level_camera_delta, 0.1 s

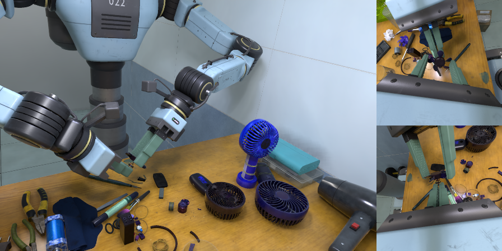R -100 329 456, 52 70 48, 68 0 -73, 3. L -75 309 476, -52 71 -48, -33 35 87, 53. Camera 405, 5 42 91, 99 -12 0

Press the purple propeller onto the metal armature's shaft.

R508490508503499497497 L494507496500500500490
